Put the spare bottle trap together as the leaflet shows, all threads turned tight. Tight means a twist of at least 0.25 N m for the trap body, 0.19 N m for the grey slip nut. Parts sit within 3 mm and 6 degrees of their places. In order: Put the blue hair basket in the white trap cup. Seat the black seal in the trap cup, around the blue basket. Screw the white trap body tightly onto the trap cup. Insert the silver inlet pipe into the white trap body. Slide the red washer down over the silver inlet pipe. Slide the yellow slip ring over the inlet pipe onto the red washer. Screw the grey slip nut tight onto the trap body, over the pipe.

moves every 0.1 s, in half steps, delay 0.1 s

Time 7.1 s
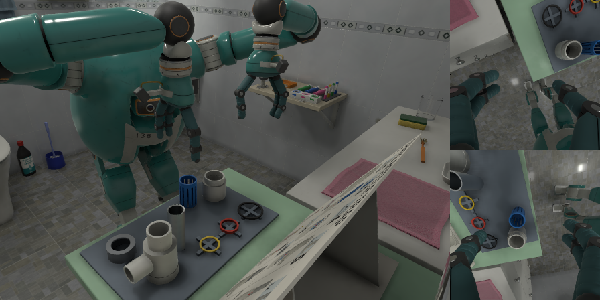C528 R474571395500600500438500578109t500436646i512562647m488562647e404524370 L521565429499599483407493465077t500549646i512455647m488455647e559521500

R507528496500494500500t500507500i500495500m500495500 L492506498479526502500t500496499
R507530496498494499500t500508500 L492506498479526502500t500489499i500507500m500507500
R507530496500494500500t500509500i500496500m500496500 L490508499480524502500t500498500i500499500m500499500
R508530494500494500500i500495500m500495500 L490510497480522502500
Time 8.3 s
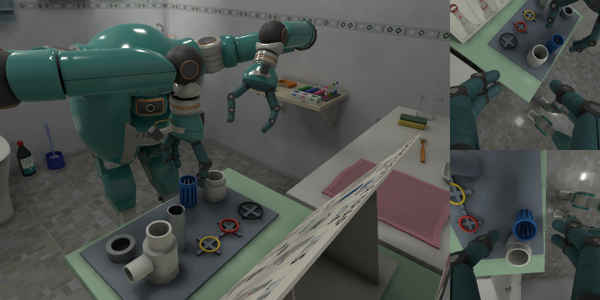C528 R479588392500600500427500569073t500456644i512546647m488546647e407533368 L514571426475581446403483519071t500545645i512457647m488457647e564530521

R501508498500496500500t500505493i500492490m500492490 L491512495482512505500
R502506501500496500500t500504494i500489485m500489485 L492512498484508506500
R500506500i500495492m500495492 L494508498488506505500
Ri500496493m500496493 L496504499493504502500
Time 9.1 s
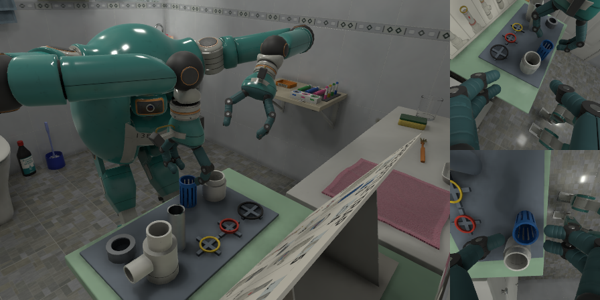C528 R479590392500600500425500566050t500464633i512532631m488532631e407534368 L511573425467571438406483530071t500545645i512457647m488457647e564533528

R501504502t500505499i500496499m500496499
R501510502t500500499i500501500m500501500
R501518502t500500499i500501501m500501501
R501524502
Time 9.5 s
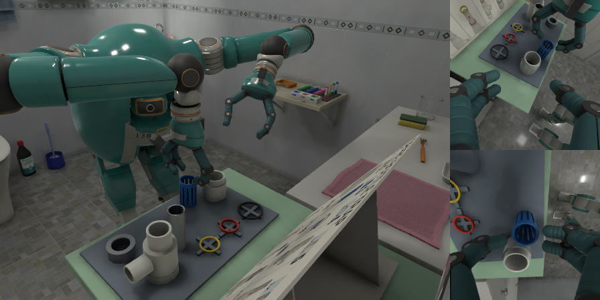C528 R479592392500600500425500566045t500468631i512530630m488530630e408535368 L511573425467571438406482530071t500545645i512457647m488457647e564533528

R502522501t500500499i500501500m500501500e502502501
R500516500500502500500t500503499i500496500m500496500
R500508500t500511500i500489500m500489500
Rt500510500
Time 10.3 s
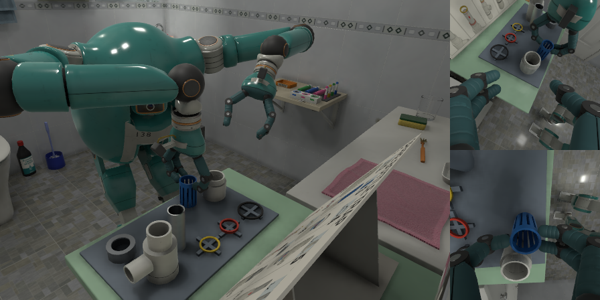C528 R479596392500600500425500566035t500473630i512524631m488525631e408536368 L511573425467571438406482530071t500545645i512457647m488457647e564533528

Rt500506497m500496498
Rt500506498i500495498m500495498
Rt500505499i500496499m500495499
R500492500500498500500t500504499i500497499m500496499 L497500497496500499500
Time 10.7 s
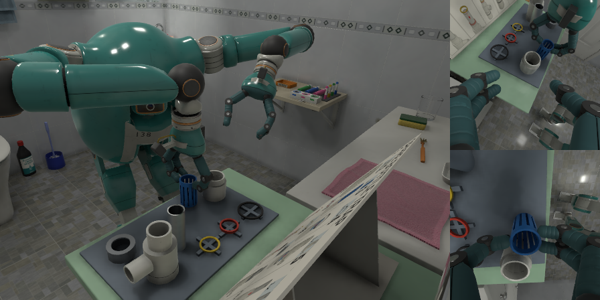C528 R479596392500600500425500566033t500474629i512523630m488524630e408536368 L511573425467571438406482530071t500545645i512457647m488457647e564533528

R500480500500496500500 L491502495492500500500
R500460500500492500500 L485512493483500501500
R502444501500488500500 L480522490472498502500
R512434508500486500500 L476532489468498503500
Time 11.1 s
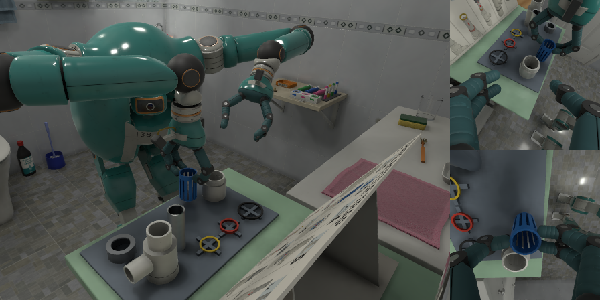C528 R479590392500600500422500563033t500474629i512523630m488524631e408534368 L509575423467565431406485531071t500545645i512457647m488457647e564534528

R524432516500486500500 L472538489468500503500
R535446523500488500500e521484506 L472538489472502502500e508576494
R542464527500490500500e547482518 L474532488475502501500e506604495
R546478528500490500500 L483530488477498501500e497626503
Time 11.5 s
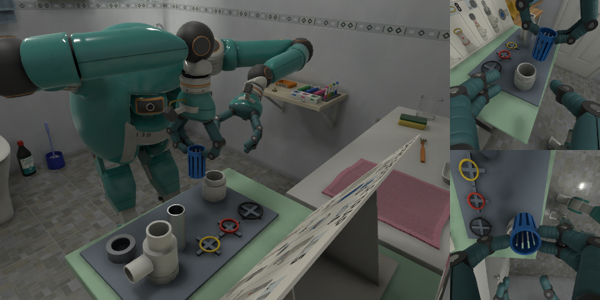C528 R485577396500600500417500555033t500474629i512523630m488524631e413529370 L503582420466548419407491534071t500545645i512457647m488457647e565544529

R546494528498488499500 L488528490472496502500e486628512
R538516526500488500500 L490530491468496501500e475630522
R524526516500488500500 L492526491470498501500e467618526
R509522505501490498500 L497518495475498501500e463598526
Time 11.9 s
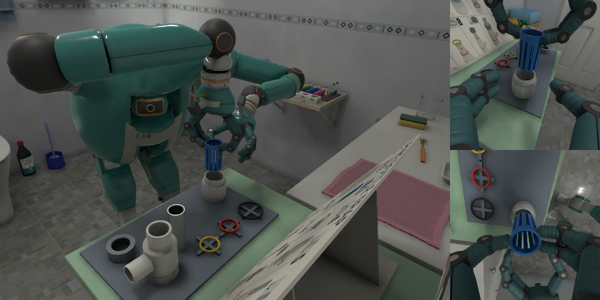C528 R493577402500600500413500549033t500474629i512523630m488524631e423528374 L500587418466532412406496535071t500545645i512457647m488457647e563571531

R502514501501494498500 L499510498485498500500e474558517
hold
R500500500 L500500500498500499500
hold
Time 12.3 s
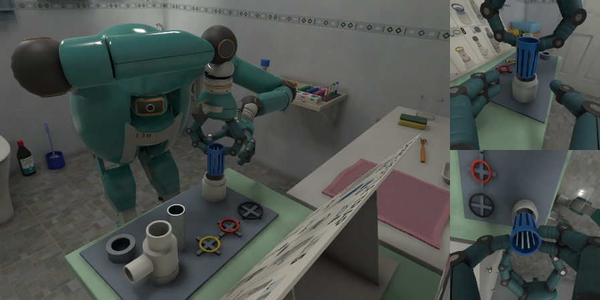C528 R494580402500600500410500544033t500474629i512523630m488524631e424529374 L499589417467521408406500534071t500545645i512457647m488457647e558584534

L500500500
hold
R499502498501500502500
R497504495
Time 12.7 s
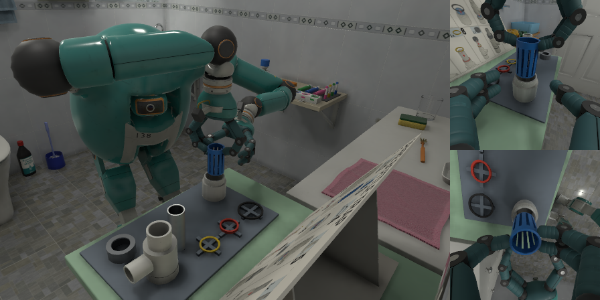C528 R494580402500600500410500544033t500474629i512523630m488524631e424529374 L499589417467521408406500534071t500545645i512457647m488457647e557584535

R497510495501500502500
R499514498501500502500
R501524498
R500534500
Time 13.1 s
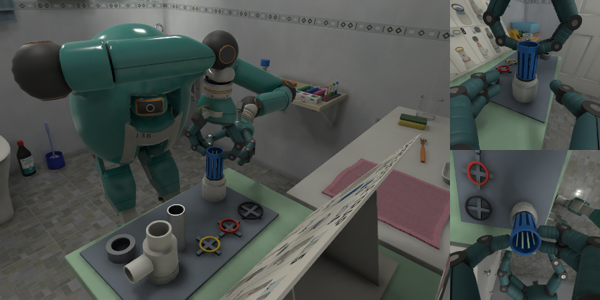C528 R494582401498600501410498544033t500474629i512523630m488524631e424531374 L499589417467521408406500534071t500545645i512457647m488457647e558584534

R498542499
R500544500
R500540500
R500534500
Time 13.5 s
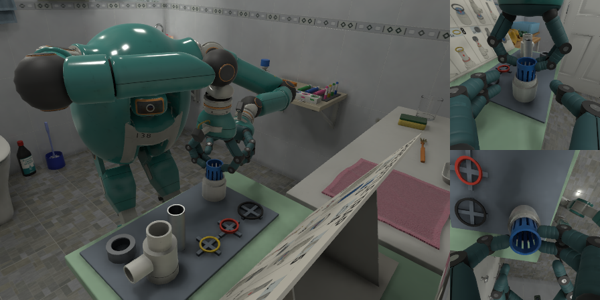C528 R494591401498600501410498544033t500474629i512523630m488524631e425535373 L499589417467521408406500534071t500545645i512457647m488457647e558584534

R500522500
R500512500
hold
hold
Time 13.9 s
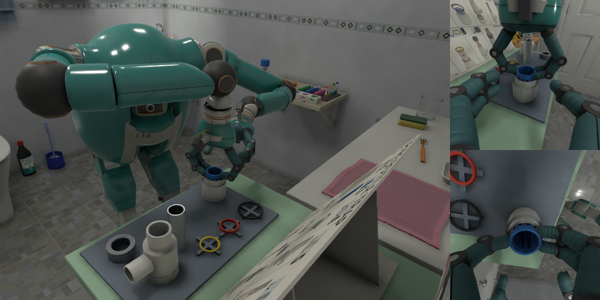C528 R494595401498600501410498544033t500474629i512523630m488524631e425538373 L499589417467521408406500534071t500545645i512457647m488457647e558584534

Rt500503500
R500500500500498500500t500501500i500499500m500499500
R500500500500496500500t500499500i500501500m500501500
R500498500500496500500
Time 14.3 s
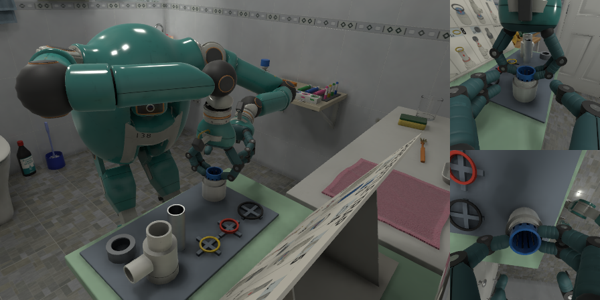C528 R494595401498600501410498543034t500473629i512523631m488524631e425538373 L499589417467521408406500534071t500545645i512457647m488457647e558584534

R502484499500492500500t500498500i500502500m500502500
R508466494500488500500t500500499i500500499m500500499
R530456476501480498500t500496500i500504500m500504500 L499508498
R556458459499472498500t500497500i500504500 L495520494e489526497
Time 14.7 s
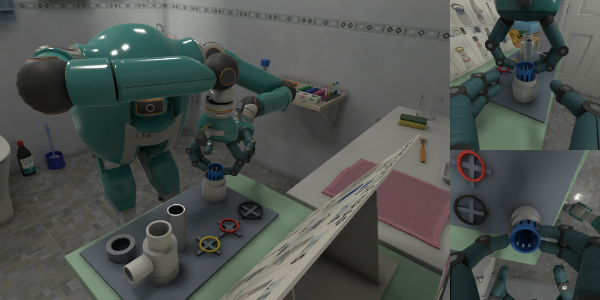C528 R495591400498600501407498537037t500472629i512525630m488526631e425536373 L499589417467521408406500534071t500545645i512457647m488457647e558584534

R573484445499468498500t500493505i500512508m500512508 L495534490e478546497
R578516442499468498500t500496505i500504500m500503500 L494544486e472554496
R566552449499468498500t500494506i500510508m500509508 L491546481e469554491
R547572462499468498500t500495506i500506506 L488540478e469550486
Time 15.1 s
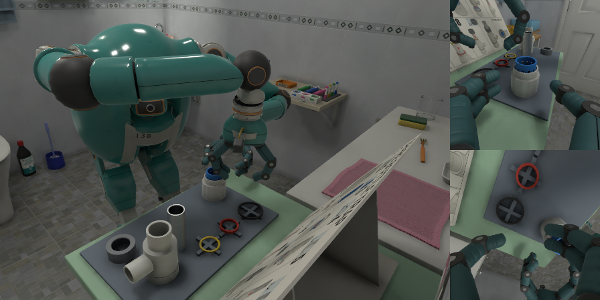C528 R511589389499600501401499514050t500465633i512533634m488533634e435536379 L498597415466521408406500534071t500545645i512457647m488457647e554593534

R525568478497472497500 L487528473e471546479
R511550493497476497500 L488516469e473542471
R502526499499486498500 L489510467e474538467
R500508500 L489508467e474534469
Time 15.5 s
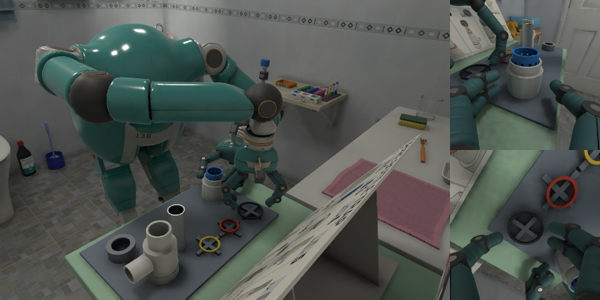C528 R515602385499600500400499494061t500461639i512539641m488539640e440544381 L495602408466520408406500535071t500545645i512457647m488457647e547603529

L491506474e478526475
Rt500499500 L494504484t500496500i500504500m500504500e484518483
L496502493t500488500i500512500m500512500
Rt500499501 Lt500488500i500512500m500512500
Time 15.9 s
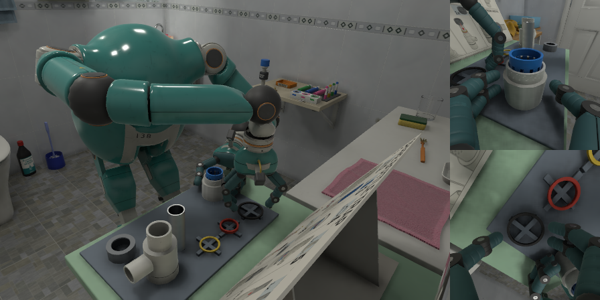C528 R515602385500600500400500494062t500460639i512539641m488539640e440544381 L494604404466521408406500535068t500543645i512458647m488458647e543609524

Lt500499500i500501500m500501500
Lt500493498i500505499m500505499
Lt500479495i500514497m500515497
Lt500465488i500527493m500527493
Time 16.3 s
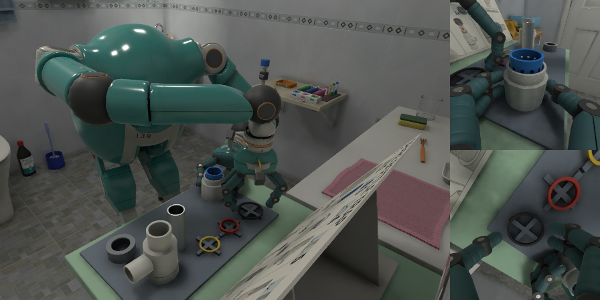C528 R515602385500600500400500494063t500460640i512539641m488539640e440544381 L493603404466521408406500534054t500536645i512465646m488465646e542609524

Lt500466488i500527493m500527493
Lt500466487i500528492m500529492
Li500528492
hold
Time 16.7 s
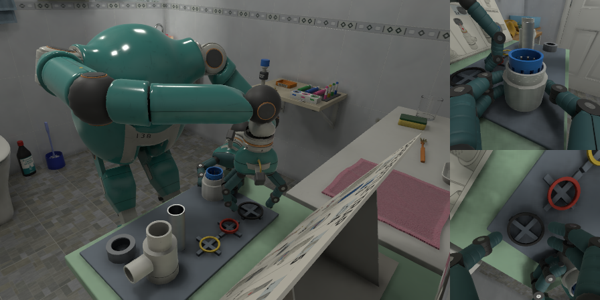C528 R515602385500600500400500494063t500460640i512539641m488539640e440544381 L493603404466521408406500534050t500534645i512466646m488466646e542609524

hold
R500506500
R500514500
R499518502
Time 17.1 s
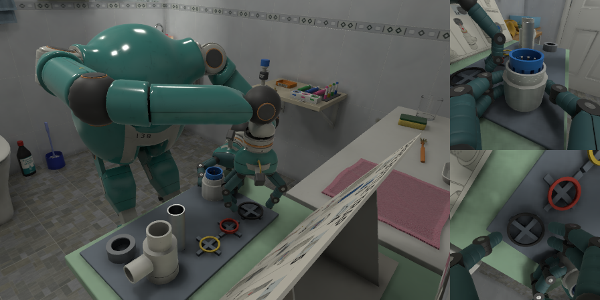C528 R515603385500600500400500494063t500460640i512539641m488539640e440544381 L493603404466521408406500534050t500534645i512466646m488466646e542609524

R499518502t500502497i500498497m500498497
R500514500t500503499i500498500m500498500
R500510500t500505499i500497500m500496500
R500506500t500502496i500498496m500498496
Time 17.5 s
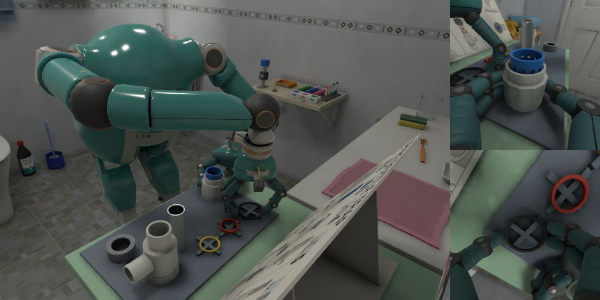C528 R515606385500600500400500494059t500462638i512538640m488538639e440546381 L493603404466521408406500534050t500534645i512466646m488466646e542609524

R500504500t500501499i500499499m500499499
Rt500501501i500498500m500498500
R500502500500502500500t500504502i500497501m500497501
R500502500500500500500t500505499i500496498m500496498
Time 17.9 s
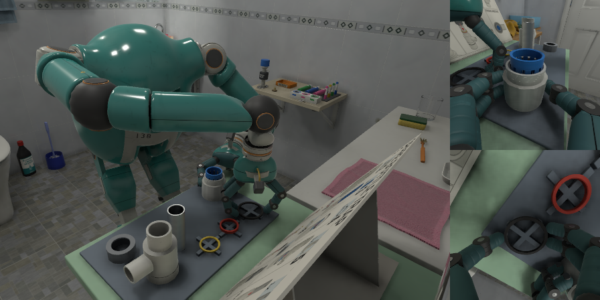C528 R515607385500600500400500494056t500463638i512536639m488536638e440547381 L493603404466521408406500534050t500534645i512466646m488466646e542609524

Rm500496498
R498502499
Rt500505498m500497499
hold
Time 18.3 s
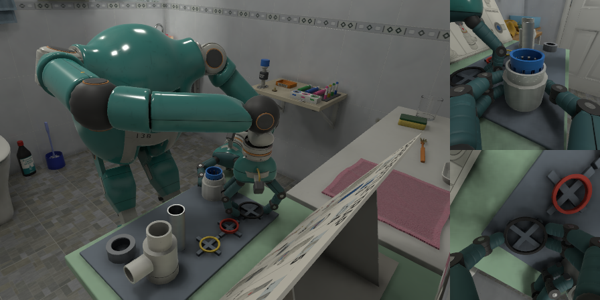C528 R515607385500600500400500494053t500464637i512534637m488535637e440547381 L493603404466521408406500534050t500534645i512466646m488466646e542609524

Rm500497498
Ri500497499m500496498
R500496500
R500494500500498500500 L500502500
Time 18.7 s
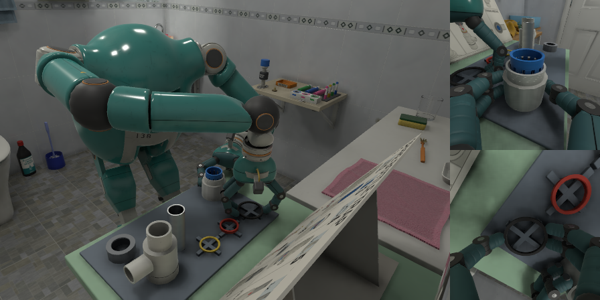C528 R515607385500600500400500494053t500465636i512534637m488535636e440547381 L493603404466521408406500534050t500534645i512466646m488466646e542609524

R500490500500494500500
R500486500500486500500 L500504500
R500480500500476500500t500505498i500497499
R499476502501466498500 L502504501502500501500
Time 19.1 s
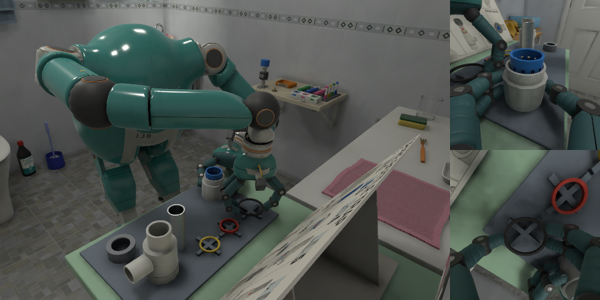C528 R515605385500600500401500486053t500464636i512534637m488535636e440546381 L493604404466520408406501535050t500533645i512466646m488466646e542609524

R497472503501462498500
R492470506500462500500 L500504500
R488466511500462500500
R483462514500460500500
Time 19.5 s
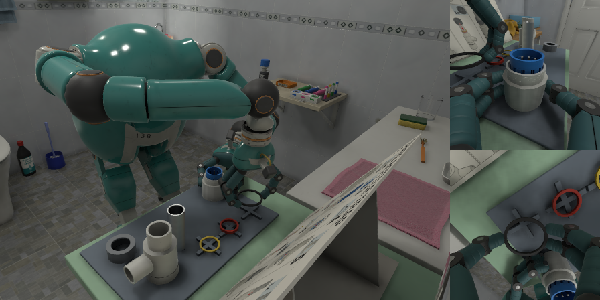C528 R514599386500600500409500460053t500465636i512534636m488535636e439543380 L493604404466521408406500535050t500533645i512466646m488466646e543609524

R478464516500462500500
R475468520500462500500
R473472521501462498500
R470476524500462500500
